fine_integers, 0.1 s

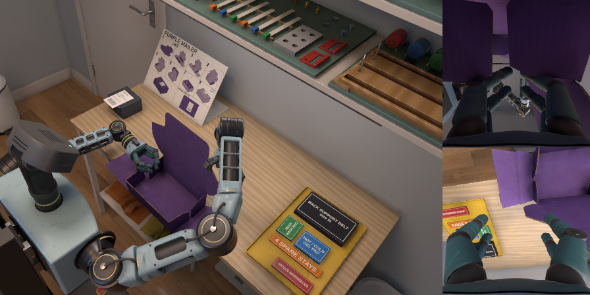R 523 -198 1050, 0 0 -100, 11 99 0, 89, tips 19 -53 131, 19 53 131, -19 53 131, -19 -53 131. L 468 108 882, -1 -99 -12, 100 -1 1, 11, tips 18 14 130, 19 -13 130, -19 -16 130, -19 17 131. Base. Camera -108 -674 2031, 54 43 -73, 69 -72 8
52316,-19832,104995,1661,31366,4,8889,1857,-5257,13115,1857,5252,13140,-1857,5315,13123,-1857,-5272,13139,46833,10764,88217,13079,12821,-11570,1074,1800,1363,12997,1857,-1331,12984,-1857,-1621,13032,-1857,1680,13065,0,0,0

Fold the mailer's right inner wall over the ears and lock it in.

52736,-19800,102892,976,31404,5,8956,1857,-5278,13112,1857,5351,13147,-1857,5287,13165,-1857,-5308,13133,46835,10744,87509,12935,12787,-11679,1771,1849,1720,13076,1857,-1719,13055,-1857,-1633,13027,-1857,1629,13070,5,5,5
